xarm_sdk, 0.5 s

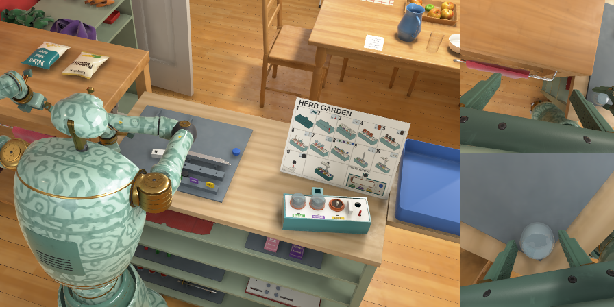R 366 68 34, 1 0 -100, -71 -71 0, 66. L 362 332 227, 44 -1 -90, 0 -100 1, 110. Base. Camera -713 -733 1391, 67 20 -72, 31 -95 2
right.set_servo_cartesian([366.2, 68.5, 33.5, -179.8, -0.4, -44.9])
right.set_gripper_position(507)
left.set_servo_cartesian([361.8, 332.1, 226.9, 179.6, -25.9, 0.2])
left.set_gripper_position(850)
base.move(0.0, 0.0, 0.0)

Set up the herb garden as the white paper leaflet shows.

right.set_servo_cartesian([366.2, 68.1, 25.7, -179.8, -0.4, -44.9])
left.set_servo_cartesian([361.8, 331.9, 227.0, 179.6, -25.9, 0.2])
